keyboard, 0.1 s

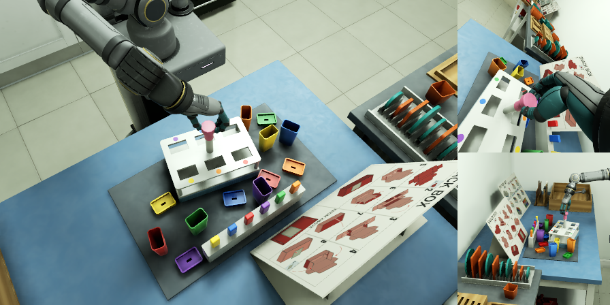R -37 587 405, -1 100 0, 100 1 9, 25, tips 13 21 104, 18 60 105, 3 59 105. Base. Camera 785, 1 87 50, 100 -2 0

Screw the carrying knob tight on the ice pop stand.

> e11 x15
